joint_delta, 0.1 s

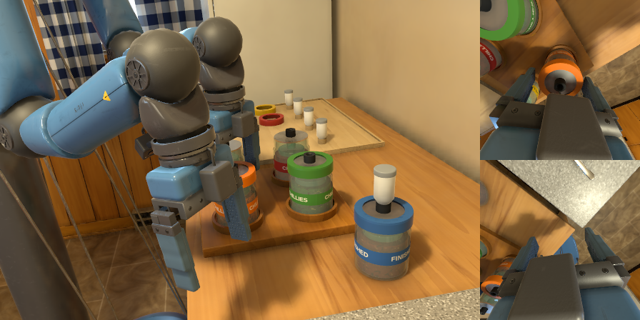R joints 36 -2 116 0 -106 0, 370 -431 125, 11 -8 -99, -60 -80 0, 94. L joints -52 27 75 0 -102 9, 397 -194 116, 0 0 -100, -68 -73 0, 94. Torso joints 829. Base. Camera 416 -826 410, -1 92 -39, 99 -4 -10

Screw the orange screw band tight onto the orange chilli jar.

L500499501500500683478 B500500500
